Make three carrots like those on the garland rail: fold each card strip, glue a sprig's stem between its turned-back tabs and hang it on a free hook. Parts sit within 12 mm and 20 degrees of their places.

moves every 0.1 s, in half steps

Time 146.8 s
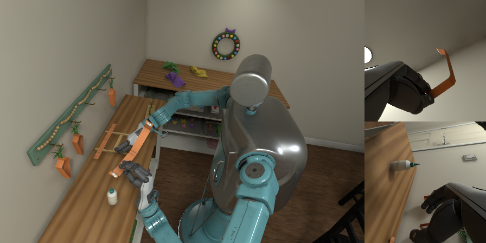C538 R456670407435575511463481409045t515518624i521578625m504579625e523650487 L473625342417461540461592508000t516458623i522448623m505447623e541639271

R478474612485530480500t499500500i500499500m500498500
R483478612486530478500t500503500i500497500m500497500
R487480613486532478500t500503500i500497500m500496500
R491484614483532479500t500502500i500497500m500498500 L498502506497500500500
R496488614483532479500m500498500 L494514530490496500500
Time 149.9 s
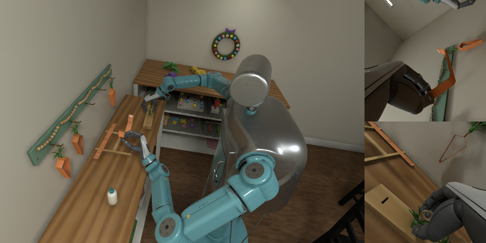C538 R474692506500600498400500499027t515526625i521568625m504568625e567635527 L457661407402496518484566427000t516458623i522448623m505447623e517660310

R500528500t500506499i500496500m500495500
R500514500
Rt500505500i500496500m500495500
Rt500503500i500496500m500495500
Rt500503500i500496500m500495500
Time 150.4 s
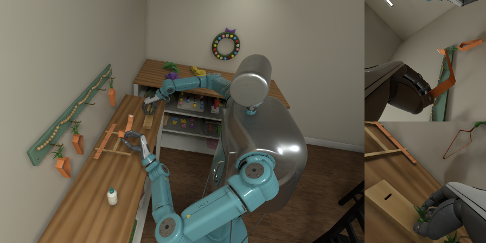C538 R474695506500600498400500499016t515531624i521563625m504562625e567636527 L457661407402496518484566427000t516458623i522448623m505447623e517660310

Rt500504500i500496500m500495500
Ri500496500m500495500 Lt504471484i497519490m500508496
Rt500504500i500496500m500495500
Rt500504500i500496500m500495500
Rt500499500m500495500 Li497518490
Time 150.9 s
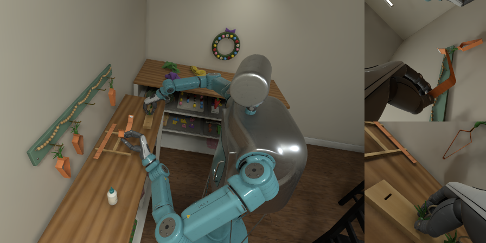C538 R474695506500600498400500499006t516535625i521557626m504555626e567636527 L457661407402496518484566427000t516458622i523448624m505446624e517660310

Rt500503499i500498499m500500499
Rt500507498i500497499m500500499
Rt500511496i500496498m500500498 Lt505470484i498522488m500510496
Rt501510497m500498499
Ri499494498m500496499
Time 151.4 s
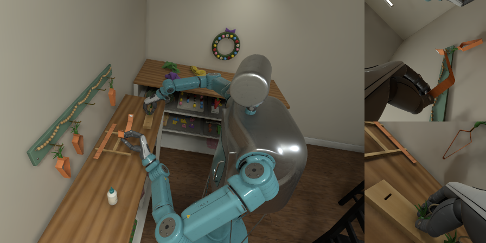C538 R474695506500600498400500499003t515538624i522557625m504555625e567636527 L457661407402496518484566427000t516458623i521448624m504447624e517660310

Rt501507498
hold
hold
hold
hold
R500492500
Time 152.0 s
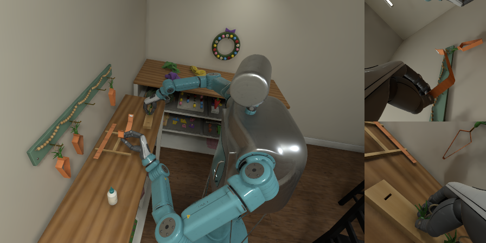C538 R474695506500600498400500499002t516537624i521556625m504553625e567636527 L457661407402496518484566427000t516458623i521448624m504447624e517660310

R500478500
R501454498
R503430495499502502500
R505412486494502501500
R501400474487500501500
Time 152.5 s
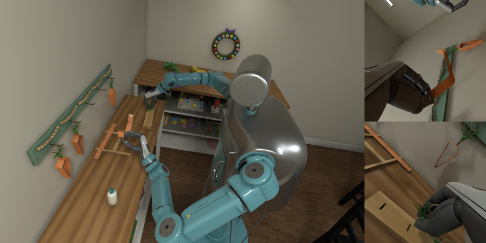C538 R475682505500600496400500500002t516537624i521556625m504553625e569632528 L457661407402496518484566427000t516458623i521448624m504447624e517660310

R493398458480500501500
R485406441473500501500e478488497
R478420426467500502500
R474434418462502503500
R469444412459502503500
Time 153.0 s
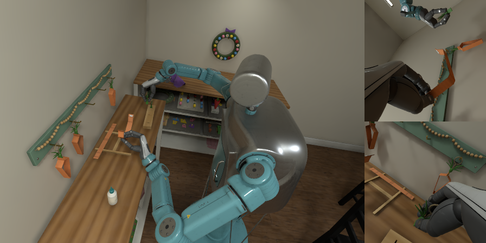C538 R471660490498597475400498501002t516537624i521556625m504553625e562630527 L457661407402496518484566427000t516458623i521448624m504447624e517660310

R466448408456502503500
R468452407456502503500
R468454407457502502500
R468460407459502503500
R468468402459502503500
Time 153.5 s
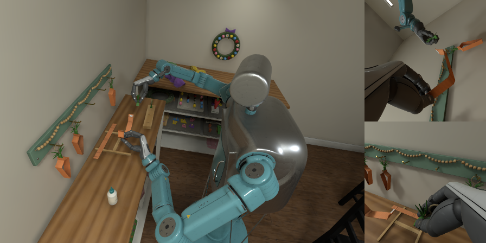C538 R462646462495578438400497504002t516537624i521556625m504553625e550636521 L457661407402496518484566427000t516458623i521448624m504447624e517660310

R474492408466500503500
R483524427482500502500
R492536453492500501500
R498520479
R501506496
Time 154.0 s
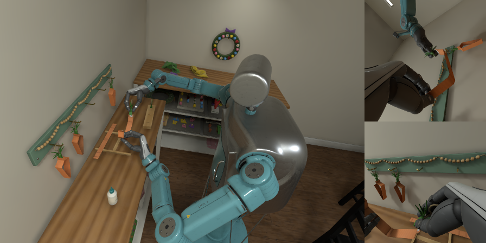C538 R458648446494567426400496504002t516537624i521556625m504553625e545642515 L457661407402496518484566427000t516458623i521448624m504447624e517660310

hold
hold
R501510506503508502500
R501520508503514502500
R503522509499512502500e519500511 Lt504469483m500509494
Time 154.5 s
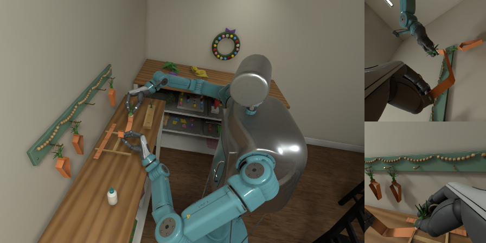C538 R458650447490568427401495509002t516537624i521556625m504553625e546643516 L457661407402496518484566427000t516458623i521448624m504447624e517660310

R502520511493504500500
R502518511488500499500
R500516510487500501500 Lm501507496
R500508507
hold
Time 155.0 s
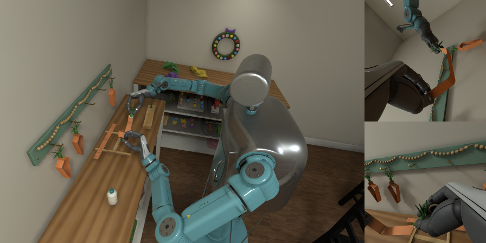C538 R458654449488562422401495512002t516537624i521556625m504553625e550644518 L457661407402496518484566427000t516457623i521448624m503447624e517660310

R500500500
hold
hold
hold
hold
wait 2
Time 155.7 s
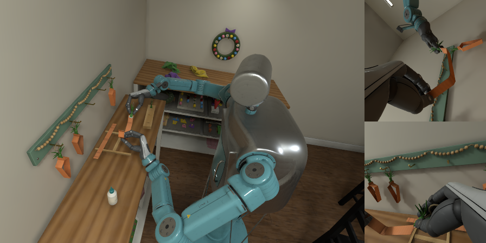C538 R458654449488562423401495512002t516537624i521556625m504553625e550644518 L457661407402496518484566427000t516457623i521448624m503447624e517660310

Rt500507498m501497498
hold
hold
hold
hold
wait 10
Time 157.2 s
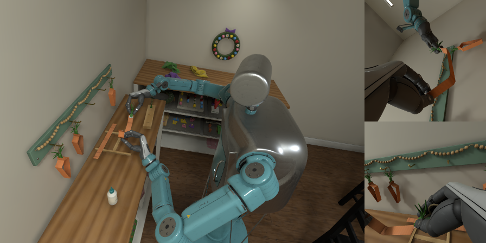C538 R458654449488562423401495512002t515537624i521556625m505553625e550644518 L457661407402496518484566427000t516457623i521448624m503447624e517660310

Lt503470483m501508496
hold
hold
hold
hold
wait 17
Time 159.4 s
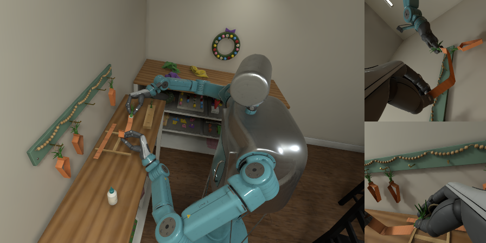C538 R458654449488562423401495512002t515537624i521556625m505553625e550644518 L457661407402496518484566427000t515457623i521448624m504447624e517660310

R490484486510500500500 L492500497494500501500
R481468472522498500500 L482498495492500501500
R470458455533498501500i500494498m500498499 L472496491486498502500
R465456449536498501500 L467496492481498503500
R461454441537498504500 L465496490479498505500
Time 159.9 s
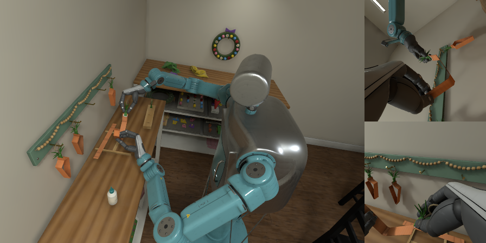C538 R453647441489576436401493509002t515537624i521555625m504553625e537640511 L452660405402496517484558420000t515457623i521448624m504447624e515656309

R461458436537498504500 L464496489481498503500
R462464432537500504500 L462496491479496502500
R463468430537500504500 L462494491478496504500
R464472426537500504500 L464496489478498504500
R465474424535500505500 L462496488479498502500e486470495
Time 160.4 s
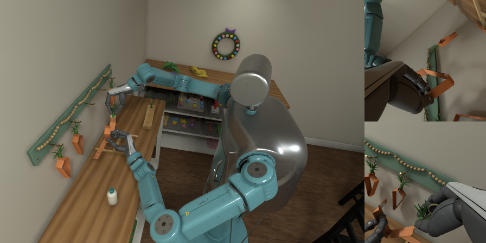C538 R442638423487594467401488505002t515537624i522555625m504553625e518628491 L441659402401495516484540410000t515457623i521448624m504447624e513651308

R466480420535500505500 L464496489481498503500e484470499
R467484421535502502500 L465494490481498503500
R474490428532502503500e473450403 L473498493483498503500
R481492443527500504500 L480496493489498502500
R490498469517500504500 L491498499494500501500
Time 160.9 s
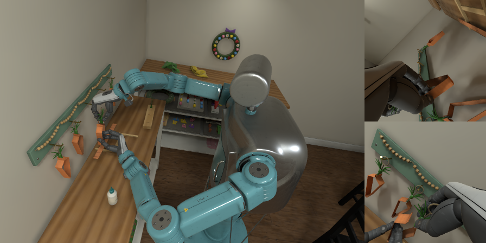C538 R435635407484599494401484501002t515537624i522555625m504553625e509615466 L434658400401495514485527405000t515457623i521448624m504446624e510645308

R498500489506500502500
hold
hold
hold
hold
R498502489500498500500t501507498
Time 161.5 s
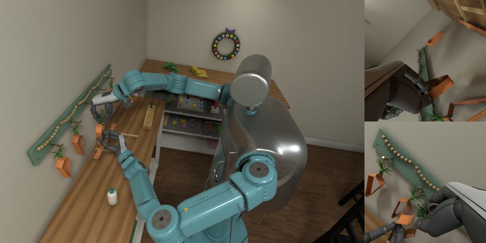C538 R435635406484599495401484501002t515537624i522555625m504553625e509615464 L434658400401495515485526405000t515457623i521448624m504446624e510644308

R498504479502496501500
R500504478506498502500
R500500486512500501500
R499498492514500500500
R500498493514500500500
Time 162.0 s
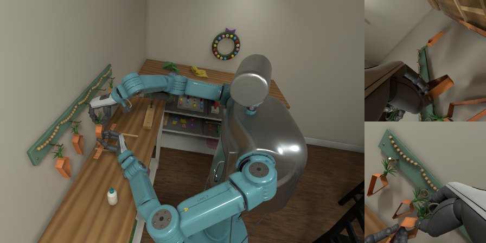C538 R435635402483599502401483499002t516537624i522555625m504553625e508613459 L434658400401495514485526405000t515457623i521448624m504446624e510644308

R501500496
hold
hold
hold
hold
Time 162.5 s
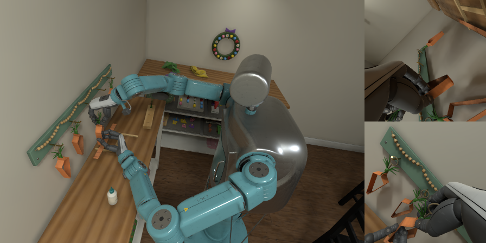C538 R435635402483598506401483498002t516537624i522555625m504553625e508612457 L434658400401495515485526405000t515457623i521448624m504446624e510644308

hold
hold
Lt504470484m501510495
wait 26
Rm500499500
hold
hold
hold
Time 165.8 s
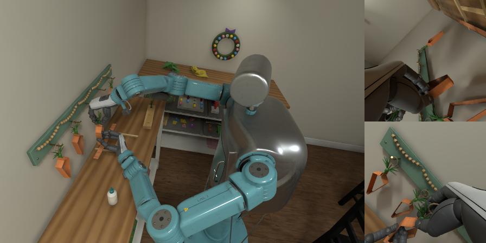C538 R435635402483598505401483498002t516537624i522555625m504554625e508612457 L434658400401495515485526405000t515457623i521448624m504447624e510644308

hold
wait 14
R499502504493500500500
R500502510483500500500
R500504514474498499500
R499506516471498499500
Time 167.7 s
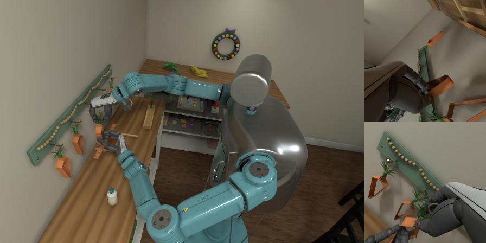C538 R435636404484598492401484500002t516537624i522555625m504554625e509615462 L434658400401495515485526405000t515457623i521448624m504447624e510644308

R499506516471498499500
R499506516471498499500
R499506516470498498500
R498508513470498498500e510526538
R498508513471498499500
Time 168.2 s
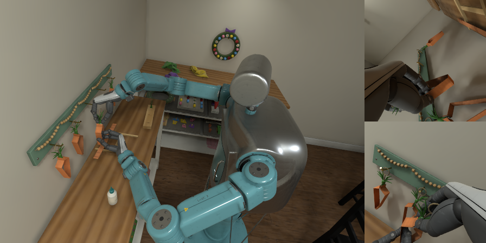C538 R434637406485593467401485502002t516537624i522555625m504554625e511623473 L434658400401495515485526405000t515457623i521448624m504446624e510644308

R500510514471498499500
R500512514471498499500
R498510513471498499500
R498510510474498499500
R499508509478500500500
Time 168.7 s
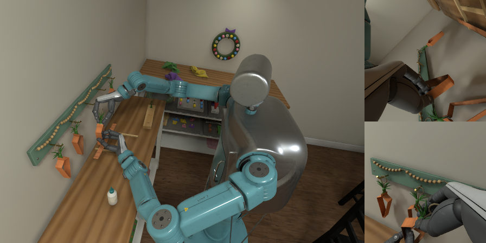C538 R434639409486582445401486504002t516537624i522555625m504554625e514632481 L434658400401495515485526405000t515457623i521448624m504446624e510644308

R499504504487500501500
hold
hold
hold
R500502497513500499500
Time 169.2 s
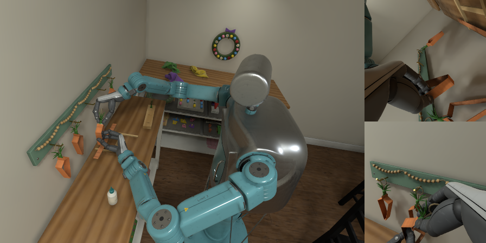C538 R434640409486580442401486505002t516537624i522555625m504554625e515634482 L434658400401495515485526405000t515457623i521448624m504446624e510644308

R499504494524500500500
R500504490530500502500
R500506490533502501500
R498506489532502500500
R499504487532500500500
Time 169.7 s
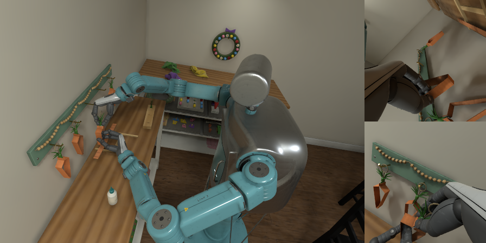C538 R434642408485593466401485502002t516537624i522555625m504554625e512627476 L434658400401495514485526405000t515457623i521448624m504447624e510644308

R498506489526500501500
R500506490522502500500 Lt505470484i498521489m501511494
R500508490519502501500
R501508488519502501500
R499508487519500501500 Lm500512493
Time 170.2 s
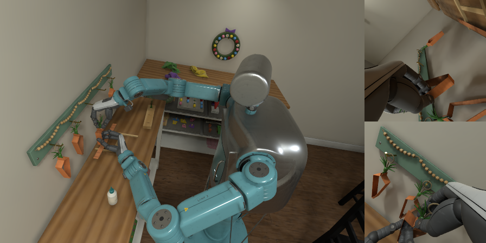C538 R434643406485597483401484500002t516537624i522555625m504554625e510623469 L434658400401495514485526405000t516457623i521448624m505447624e510644308

R498506489517500500500t501507498i499494497m500498498
R500504493512500501500
R501498498 Lm499513492
R500486503
R501474506501500498500e499478502
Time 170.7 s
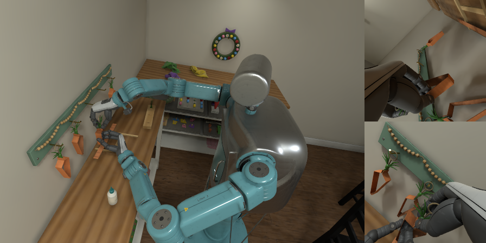C538 R434642405484598492401484499002t516537624i521555624m504553624e509621465 L434658400401495515485526405000t516458623i521448624m506447624e510644308

R502468501503500500500e500472497
R502470497t501505499i499495499m500499500
R501482496t500502500i500498500
Rt500499500i500501500m500501500
R500500500t500499500
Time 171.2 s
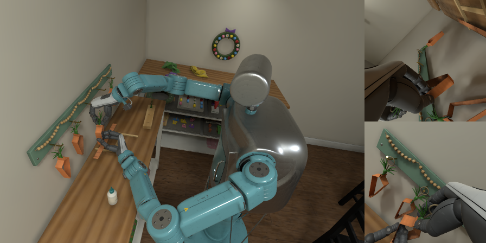C538 R434638405485599493401484498005t516536624i521556625m504554625e509616464 L434658400401495515485526405000t516458623i521448624m506447624e510644308

Rt500498499i500502499m500502499
Rt500498500i500503500m500503500
Rt500494500i500506500m500508500
Rt500494500i500506501m500508501
Rm500506501
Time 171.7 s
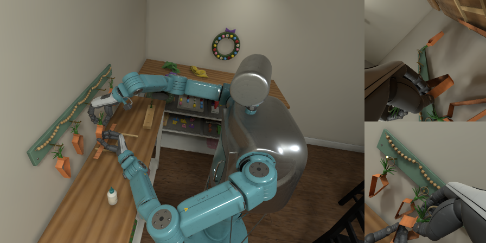C538 R434638405484599493401484498018t516529624i521563625m504562625e509616464 L434658400401495515485526405000t516458623i521448624m506447624e510644308

Rt500499500
R500494500t500498500i500503500m500503500
R504468501i500503500m500503500
R509436504 L499500504
R514408508t500496500i500504500m500504500 L498502523500502497500
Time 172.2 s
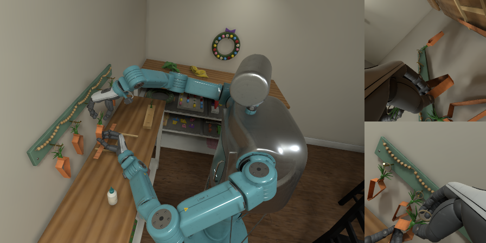C538 R435629405484598493401484498024t515527624i521566625m504567625e509613464 L434658401401495515485526405000t516458623i521448624m506447624e510644308

R515398513501496498500t500497500i500503500m500503500 L498504548501506496500
R507420525504482498500t500497500i500503500m500503500 L496506568501508496500
R496450537507470497500 L496508580500508493500
R488470545508462496500 L493510588500508493500e483500573
R486476544508462496500 L488512584500508493500e486498576
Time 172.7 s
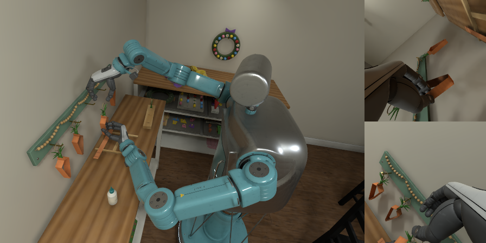C538 R436613414489599495404488476031t515524624i521570625m504570625e510604466 L432660420402500521479527406000t516458623i521448624m506447624e506646322

R488480538507466497500 L477516557501506496500e493502563
R491484530507472497500 L467518526501504496500
R495490518504484498500 L477514506
hold
hold
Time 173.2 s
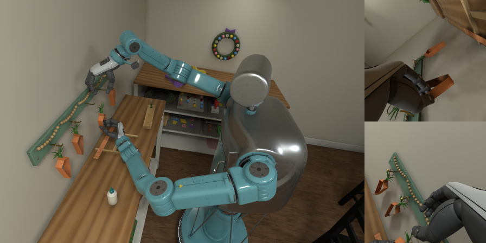C538 R434610419491600496409490460031t515524624i521570625m504570625e511601466 L428663426403502524478528407000t516458623i521448624m506447624e505646332

Lt504470483m499512493
L498500499
hold
hold
L487500501497500498500
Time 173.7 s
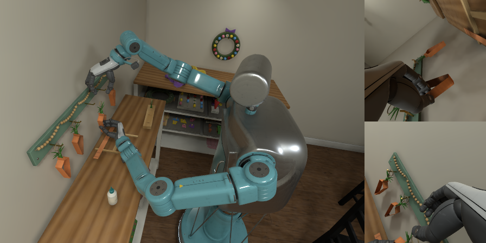C538 R434610419491600496409490461031t515524624i521570625m504570625e511601466 L427663426403503524478528407000t517458623i521448624m507447624e505646332

L474502502496500495500
L472502502496500495500
L476502500498500496500
L478504500
L480506501
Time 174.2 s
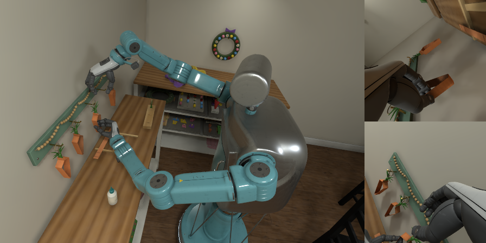C538 R434610419491600496409490461031t515524624i521570625m504570625e511601466 L421664426403506524479527406000t517458623i521448624m507447624e504644336

L482508502
L482508502
L482510502
L482510502
L487514501
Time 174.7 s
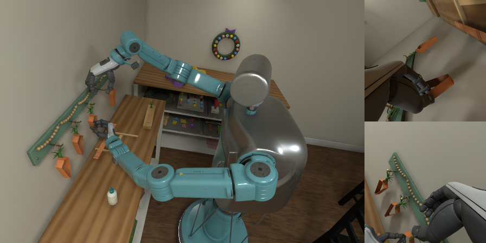C538 R434610419491600496409490461031t515524624i521570625m504570625e511601466 L416666426403506524479527406000t517458623i521448624m507447624e504643343

L494516501t503476488i498517492m498511494
L498512499t501492497i499506498m499503499
L500506500t500501500i500499500m500499500
Lt500501500m501499500
Lt500501500i500498500m501498500
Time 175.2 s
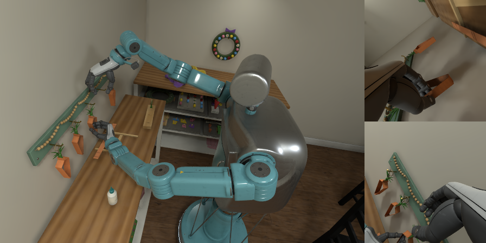C538 R434610419491600496409490461031t515524624i521570625m504570625e511601466 L416668426403506524479527406000t517460623i522446625m507446624e504643345

Lt500501500i500498500m501498500
Lt500503500i500496500m501496500
hold
Lt499504500m499498500
Lt499504501i500498501m498498501
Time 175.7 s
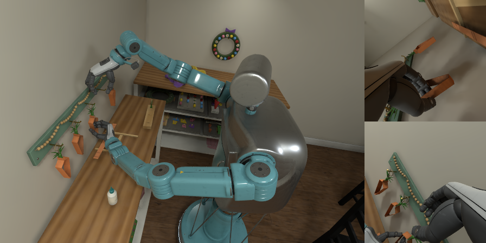C538 R434610419491600496409490461031t515524624i521570625m504570625e511601466 L416668426403506524479527406006t517463623i522442625m508442624e504643345

Li500498501
Lt499502501m498498501
L502500501t499501500i499499500m498499500
L513500499m498499500
L528500498i500499500
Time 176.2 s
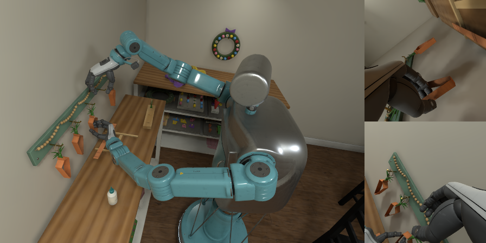C538 R434610419491600496409490461031t515524624i521570625m504570625e511601466 L417669426403506524479527406012t515467624i521440625m504440625e504644344

L545492495
L557482496
L557474496
L548474497
L528484498
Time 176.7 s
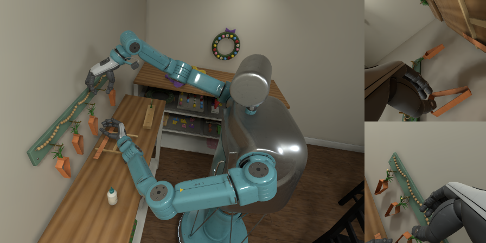C538 R434610419491600496409490461031t515524624i521570625m504570625e511601467 L430664425403507524479527406012t515467624i521439626m504440625e506648330

hold
hold
hold
hold
B500499500
B500491500
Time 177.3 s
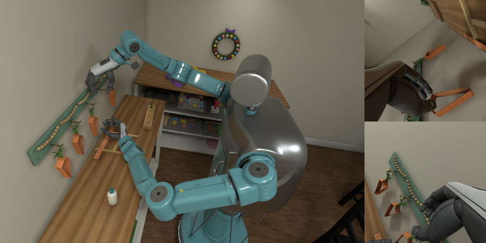C538 R434610419491600496409490461031t515524624i521570625m504570625e511601467 L431663425403506524479527406012t515467624i521439626m504439625e506648329

R500500500 B500477499
B500468499
B500470499
B500483500
hold
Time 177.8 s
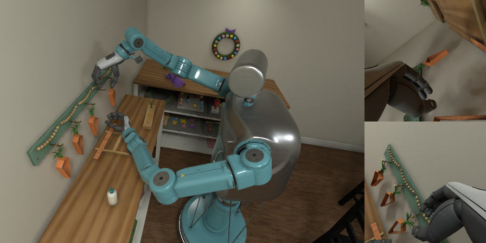C538 R435610433491599496408490461031t515524624i521570625m504570625e512601480 L432663439403506524478526406012t515467624i521439626m504439625e507648342

hold
hold
hold
hold
hold
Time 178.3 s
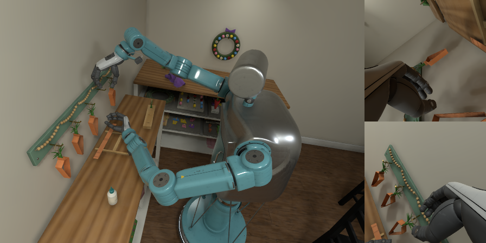C538 R435610431491600496409490461031t515524624i521570625m504570625e512601479 L431663438403506524479527406012t515467624i521439626m504439625e507648342

hold
hold
R498528513504492505500t500504500i500496500m500496500 L499500494502496487500t500505500i500495500m500495500
R497558525506482512500t500505500i500495500m500495500 L498500489502490472500t500507500i500493500m500493500
R494584540507476517500i500495500m500495500 L498502486505486462500
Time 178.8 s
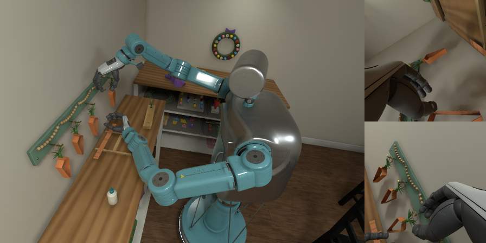C538 R435616434487599498411488455025t515527624i521567625m504567625e512606484 L431664436403515521484529406020t515470624i521436625m504436625e506646341

R494592544509472519500t500504500i500495500m500495500 L500504483506482456500
R495598545511470520500t500503500i500495500m500495500 L502508480510480454500
R496598544511470520500t500503500i500495500m500495500 L505510479515476457500
R494600547510472517500t500503500i500495500m500495500 L508514481520474460500e496482499
R494598550508474513500t500503500i500495500m500495500 L511516484525472464500e500498500
